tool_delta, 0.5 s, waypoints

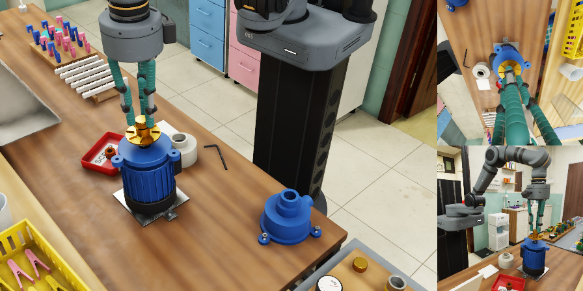R -138 510 695, 0 100 -1, -15 -1 -99, 26. Base. Camera 732, 1 64 77, 100 -1 0

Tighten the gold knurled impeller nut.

R499501500499500600493 B500500500
